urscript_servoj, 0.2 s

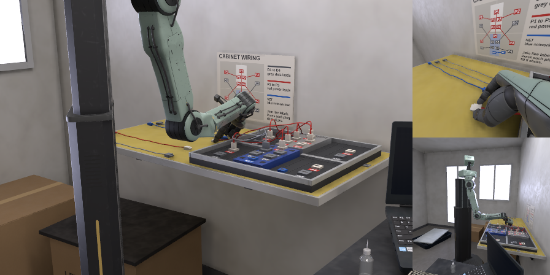R joints -43 9 90 41 -69 -6, 340 493 24, -51 32 -80, 54 84 -1, 4, tips 19 38 149, 21 70 151, 8 52 82, -14 48 73. Torso joints 731. Base. Camera -12 -1481 531, 15 96 -24, 99 -16 -2
servoj([-0.7590, 0.1640, 1.5640, 0.7135, -1.2049, -0.1023])
rq_move(246)
set_thumb([0.019, 0.038, 0.149])
set_index([0.021, 0.070, 0.151])
set_middle([0.008, 0.052, 0.082])
set_ring([-0.014, 0.048, 0.073])
set_torso([0.731])
set_base([0.000, 0.000, 0.0000])

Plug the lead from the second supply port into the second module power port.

servoj([-0.7419, 0.1752, 1.6323, 0.7021, -1.2789, -0.0724])
rq_move(255)
set_thumb([0.020, 0.051, 0.145])
set_index([0.023, 0.059, 0.147])
set_middle([0.008, 0.052, 0.078])
set_ring([-0.014, 0.049, 0.070])
set_base([0.000, 0.000, 0.0001])
